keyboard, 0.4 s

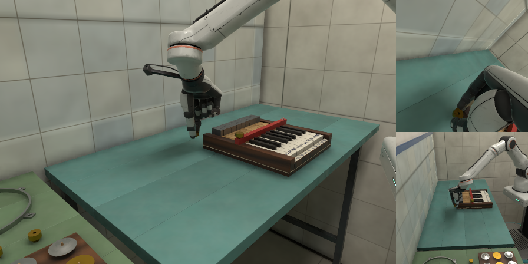R -12 277 860, 1 100 4, 29 -4 96, 9, tips 22 43 176, 22 85 178, 9 62 98, -14 57 87, -30 57 78. Base. Camera 350, 0 31 95, 100 1 0

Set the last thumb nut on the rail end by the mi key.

> d91 r38 w35 e17 x9 thumb 1 5 -1 index 1 -6 -2 middle 0 0 -6 ring 0 1 -4 little -1 2 -5
